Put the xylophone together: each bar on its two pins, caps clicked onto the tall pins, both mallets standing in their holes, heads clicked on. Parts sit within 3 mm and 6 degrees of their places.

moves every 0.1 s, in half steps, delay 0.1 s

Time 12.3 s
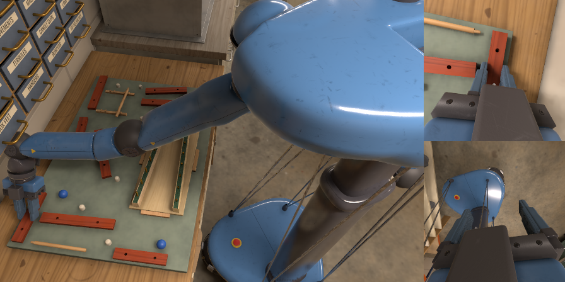C552 R621735445500600500594500533094e648684370 L376725347494586450401500511029e459662375

L516480570501520498500
L520484592501524498500
L524488599500526500500
L528490599500528500500
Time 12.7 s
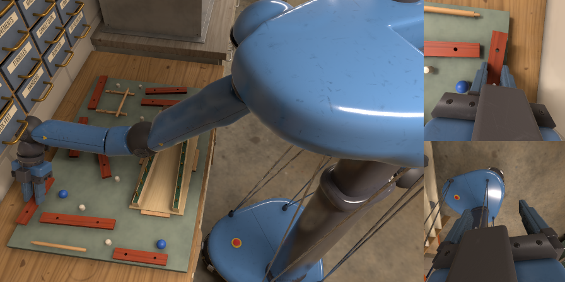C552 R621735445500600500594500533094e648684370 L379721360488587452403500525029e466670381

L533488597501528498500
L539488592501528498500
L544488590500528500500
L552488589500528500500
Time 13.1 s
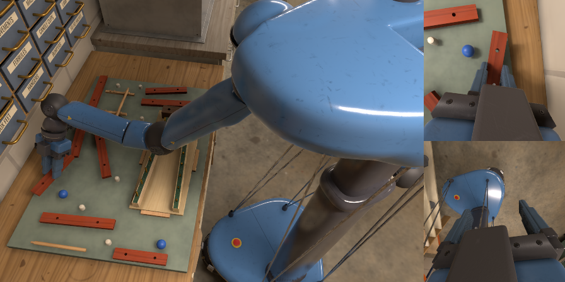C552 R621735445500600500594500533094e648684370 L387718382478587456411500545029e476679389

L557486586500528500500
L563486582501530498500
L567486575501530498500
L571486571500530500500
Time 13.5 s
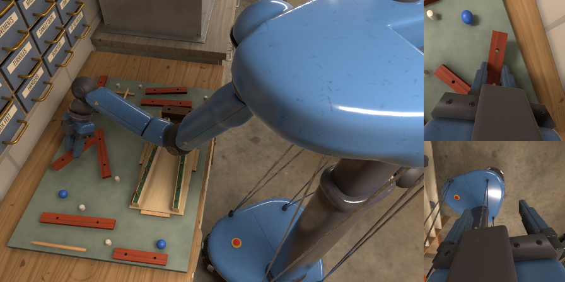C552 R621735445500600500594500533094e648684370 L399716401468587462423500564029e489686393

L577486566500530500500
L582486560501532498500
L586488555501532498500
L588488549500532500500
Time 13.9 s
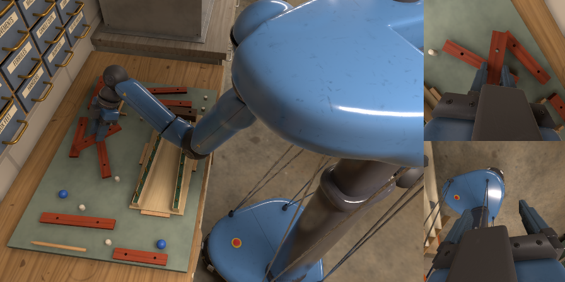C552 R621735445500600500594500533094e648684370 L416712416460587471440500580029e502692394

L590486544500532500500
L596484535500532500500
L599484527500534500500
L600486519501534498500
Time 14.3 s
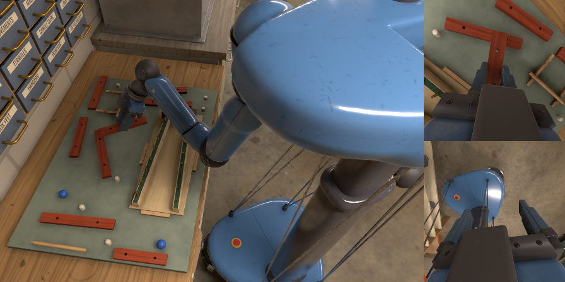C552 R621735445500600500594500533094e648684370 L437709425454587481462500593029e516696389

L598484512501536498500
L599482504500536500500
L600484496500536500500
L595494492500534500500
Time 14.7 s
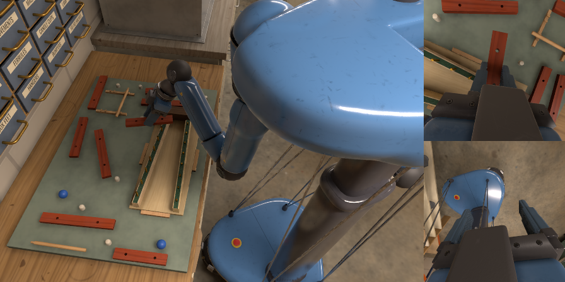C552 R621735445500600500594500533094e648684370 L461705428450587496492499600029e531699376

L583504491500530500500
L553516495500520500500
L524526499500510500500
L506520500
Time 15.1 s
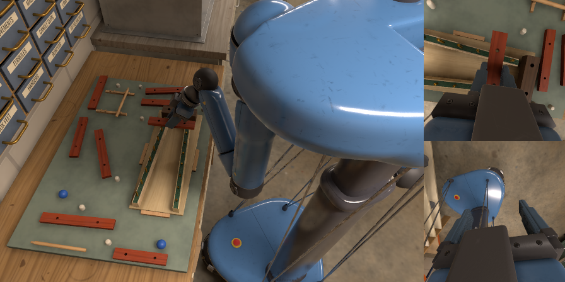C552 R622735445500600500594500533094e648684370 L476706427450586506510500599029e538698365

L500510500
hold
hold
hold
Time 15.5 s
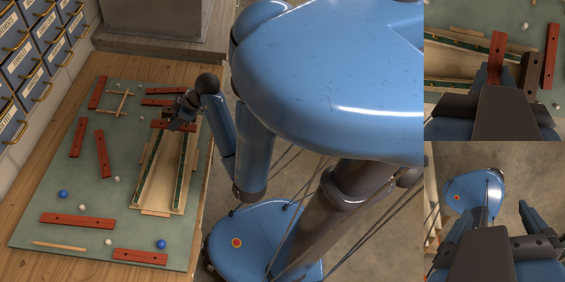C552 R621735445500600500594500533094e648684370 L477709427450586506512500599029e539698362

L500502500
L499506502
L497508501
L500508500
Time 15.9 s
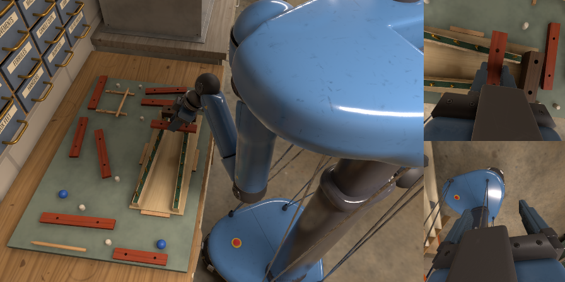C552 R621735445500600500594500533094e648684370 L477709427450586506512500599029e539698362

L500510500
L500510500
L500508500
L500508500
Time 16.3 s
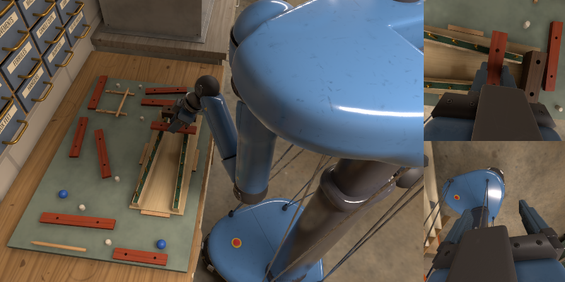C552 R621735445500600500594500533094e648684370 L477712427450586506512500599029e540698361

L500510500
L500510500
L500510500
L500510500
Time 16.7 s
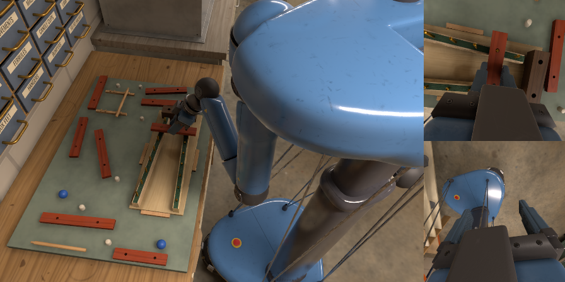C552 R621735445500600500594500533094e648684370 L477714427450586506512500599029e540698360

L500508500
L500508500
L500508500
hold
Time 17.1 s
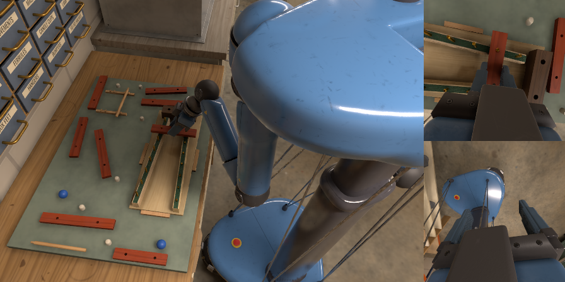C552 R621735445500600500594500533094e648684370 L477716427450586506512500599029e541697359

hold
L500500500
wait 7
L500500500500500500510
L500500500500500500505
hold
hold
hold
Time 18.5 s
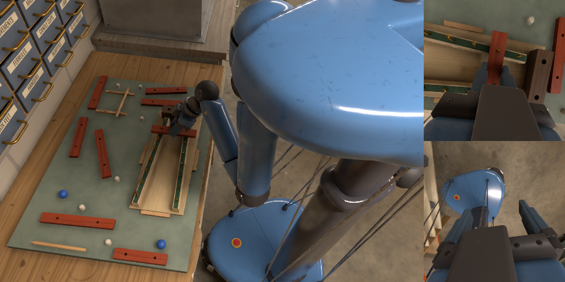C552 R621735445500600500594500533094e648684370 L477716427450586506512500599029e541697359

hold
L500496500
L500484500
L497470501500502500500
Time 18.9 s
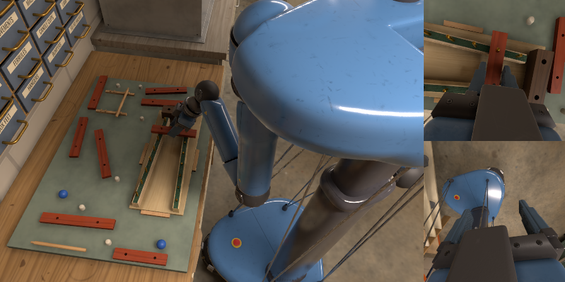C552 R621735445500600500594500533094e648684370 L477715427450586506512500599034e540697359

L483456511498510499500
L461450523500520500500
L436466537500532500500
L419486548500542500503
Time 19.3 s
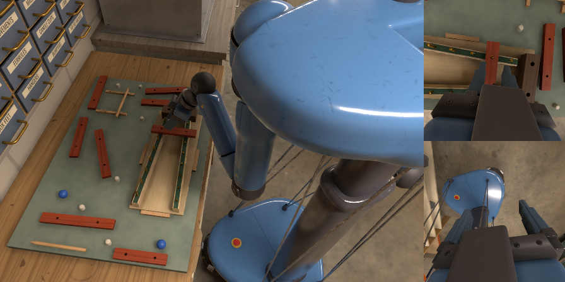C552 R622735445500600500594500533094e648684370 L473707429451587510520500598034e538699366

L413502552500546500500
L411510552500546500504
L413514552500546500500
L415516553500546500505
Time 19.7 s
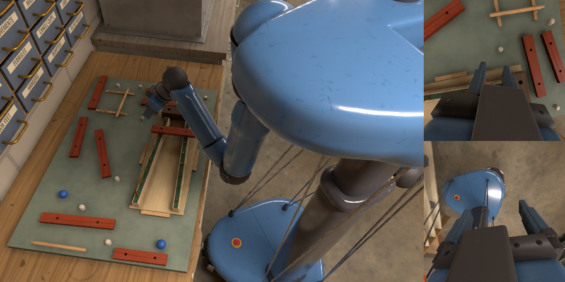C552 R621735445500600500594500533094e648684370 L454707440457587525550500586034e528699379

L416518551500544500500
L416518551500544500500
L416518551502546501500
L416520551501546503503
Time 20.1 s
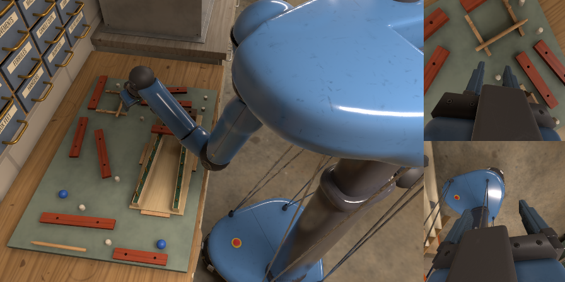C552 R621735445500600500594500533094e648684370 L435710451469587538577500564039e512696389

L416520551499546502500
L418518550500546500500
L419518548500544500500
L422518547500542500500
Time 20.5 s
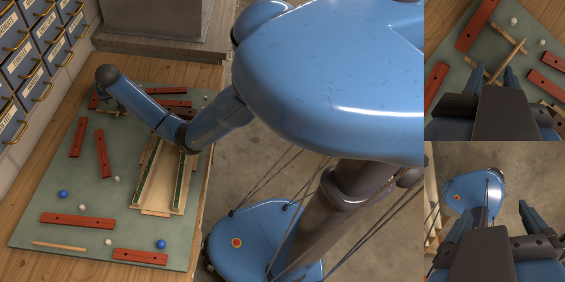C552 R621735445500600500594500533094e648684370 L417714462483587547594500534042e493687397

L433516541500538500500
L444514534500532500503
L454514529500526500500
L466516521499518502500
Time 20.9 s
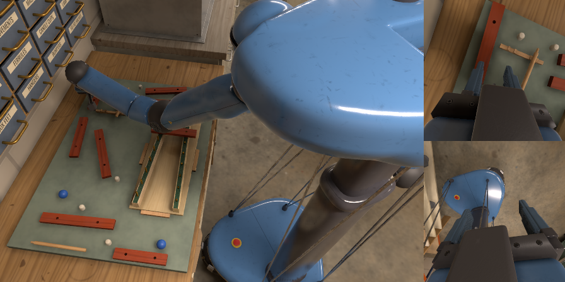C552 R621735445500600500594500533094e648684370 L401718471498587550600500505042e473671405

L480518512499512502500
L493514506
L499506502
hold
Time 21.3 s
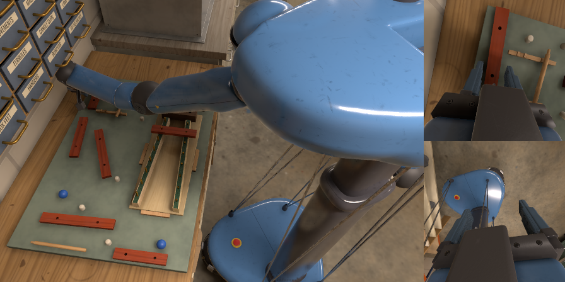C552 R621735445500600500594500533094e648684370 L396721474502587550600500495045e465659409

hold
L503512499
L501522496
L501522496
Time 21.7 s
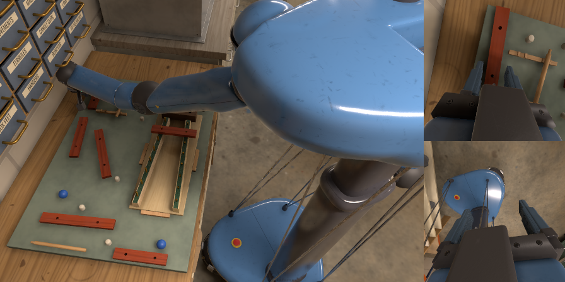C552 R621735445500600500594500533094e648684370 L396722474502587550600500495045e465659409

L501516498
L500510500
hold
hold
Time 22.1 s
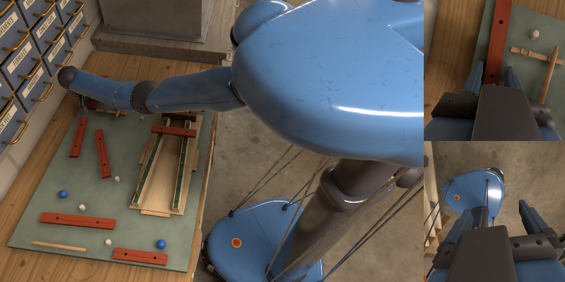C552 R621735445500600500594500533094e648684370 L396726474502587550600500495045e465658409

L503500499501500498460
L501500498501500498460
L500500500500500500460
hold
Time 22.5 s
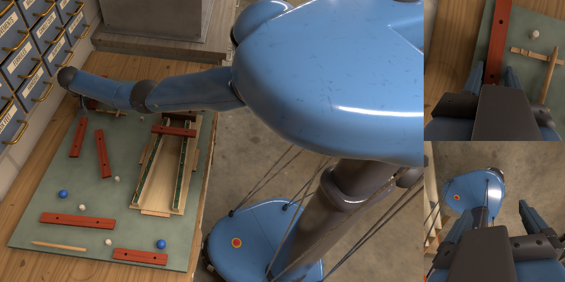C552 R621735445500600500594500533094e648684370 L396726474503587550600499496037e464658409

L500498500500500500470
hold
L500496500
L500484500501500503500
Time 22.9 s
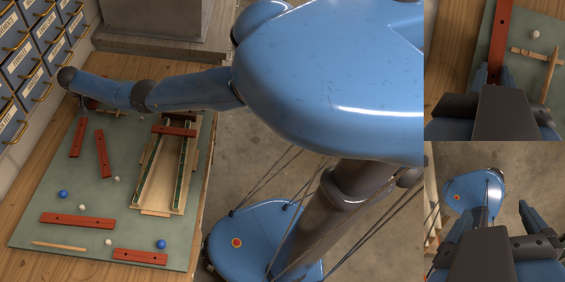C552 R621735445500600500594500533094e648684370 L396726474503587550600500496029e464658409

L501470496502498505500
L510464487505498508500
L518460477509500514500
L526460471511500515500
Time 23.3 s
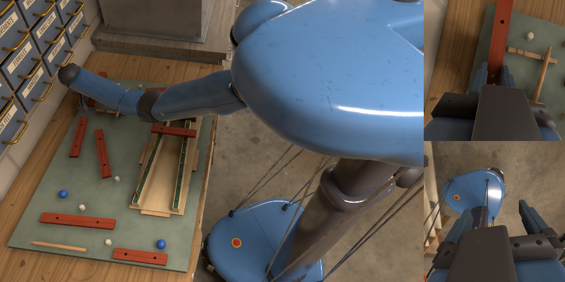C552 R621735445500600500594500533094e648684370 L397720472497585552600505497029e469665406

L551462462
L577466450501500498500
L590474445497502492500
L593480444494502489500
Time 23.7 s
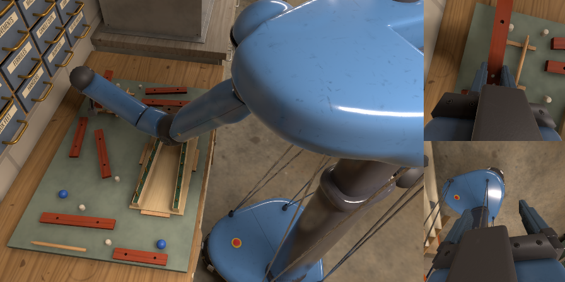C552 R621735445500600500594500533094e648684370 L410712463494583555600510497029e482680398

L587490448492502486500
L573504455492502486500
L548518471
L522528487498500495500
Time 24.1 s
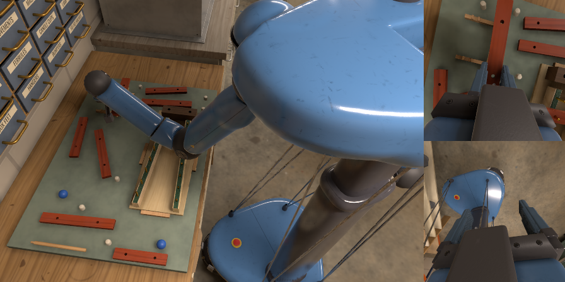C552 R621735445500600500594500533094e648684370 L427711452501586551600501496029e493689392

L508522497
hold
hold
hold
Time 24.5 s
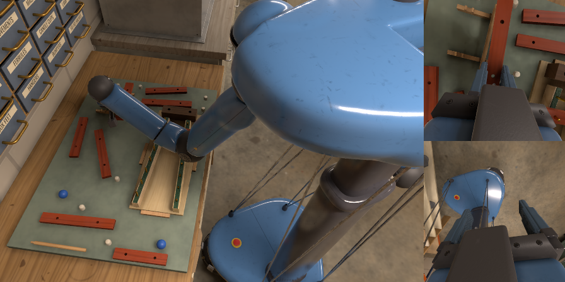C552 R621735445500600500594500533094e648684370 L429714451502587550600500496029e496690391

B500500504
B501500516
B502501534
B503501549
B503501558
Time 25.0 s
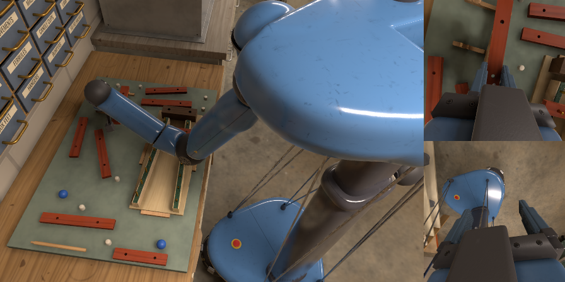C552 R618735447500600500592500538094e648684373 L425714443500587550600500501029e495690386

B503501558
B503501550
B502500536
B501500519
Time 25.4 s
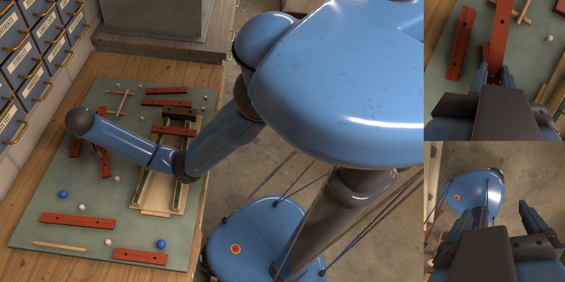C552 R604735451500600500585500553094e647684384 L415714415491587549598500518029e494690371

hold
hold
hold
hold
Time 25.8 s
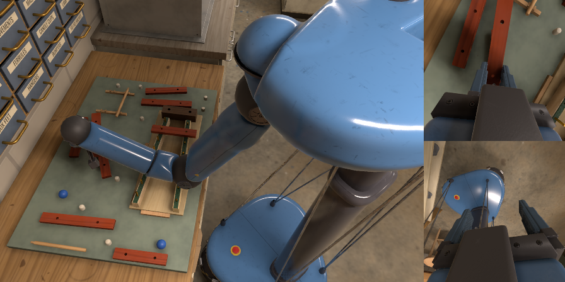C552 R602735452500600500583500556094e647684386 L414714410490587549598500521029e494690368

hold
R500494500 L500494500
R500482500e500482500 L500480500e500482500
R500466500e500464500 L500464500e500464500
R500454500e500456500 L500452500e500456500
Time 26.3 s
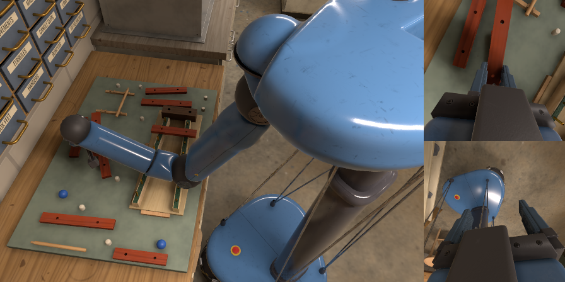C552 R602733452500600500583500556094e647682386 L414712410490587549598500521029e494689368

R500448500e500458500 L503450499e497458501
R500450500e500460500 L500452500e498458499
R500460500e500460500 L500460500e500460500
R500462500e500460500 L500462500e500460500
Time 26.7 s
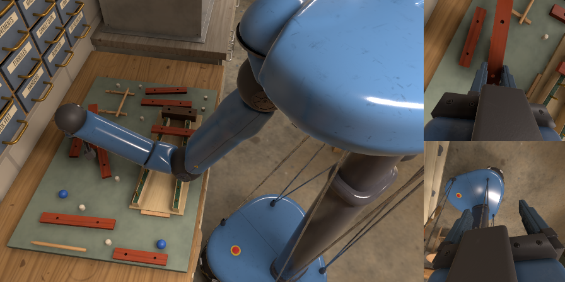C552 R602721452500600500583500556094e647671386 L414701410490587549598500521029e494677368

R500462500e500460500 L500460500e500460500
R500460500e500460500 L500458500e500460500
R502466501e501460498 L502466501e503460499
R502480501e501466498 L502480501e504470500
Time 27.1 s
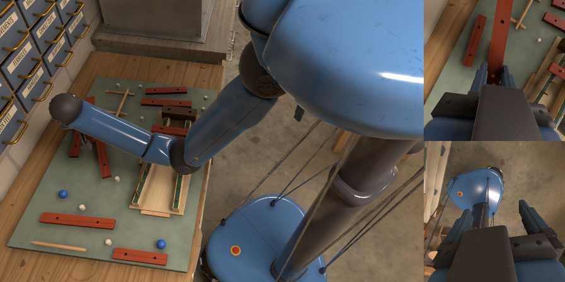C552 R602713452500600500583500556094e647662386 L414692410490587549598500521029e494668369

hold
hold
hold
hold
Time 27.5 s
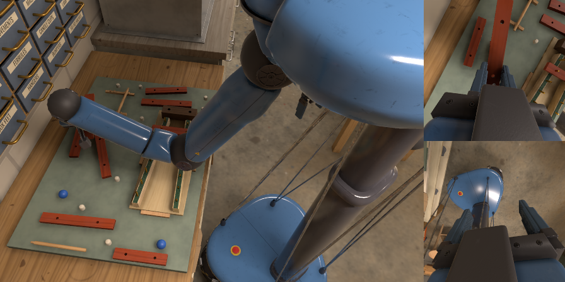C552 R602712452500600500583500556094e647660386 L414691410490587549598500521029e495667368

hold
L512496496500494500500
L529496492500484500500
L554496487500472500500
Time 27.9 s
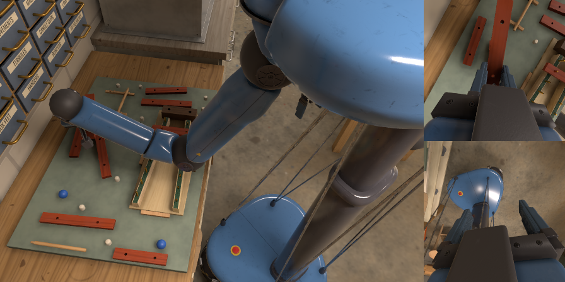C552 R602712452500600500583500556094e647660386 L416690409488587548597500525029e496667368

L577496485500462500500
L591496482500456500500
L595494477502452501500
L595494477502452501500
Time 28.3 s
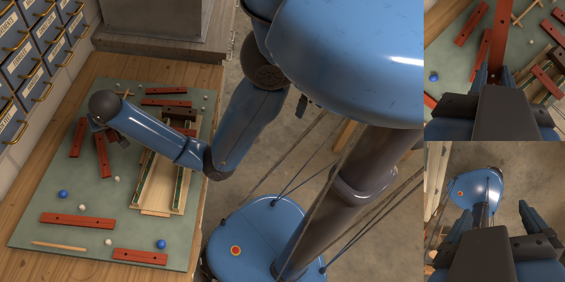C552 R602712452500600500583500556094e647660386 L433690406474587542585500553029e515674366

L595496477500452500500
L595498477501452498500
L595500477501450498500
L597504477500450500500
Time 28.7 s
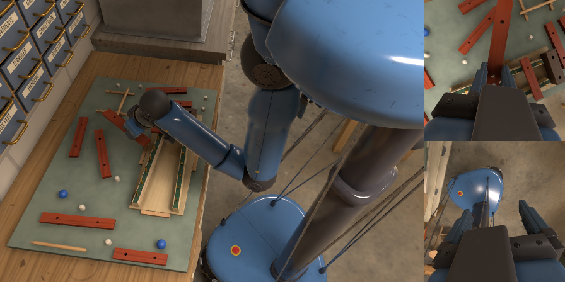C552 R602712452500600500583500556094e647660386 L454689400460587530560500580029e541675359

L597512477500452500500
L593526476501454498500
L584542477501458498500
L565560482500466500500
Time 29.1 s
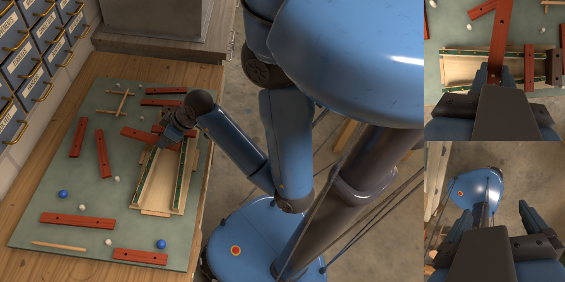C552 R602712452500600500583500556094e647660386 L477695394451587512524500597029e562667335

L546570488500476500500
L524558494503488499500
L509540499
R500500500 L504522500500498500500
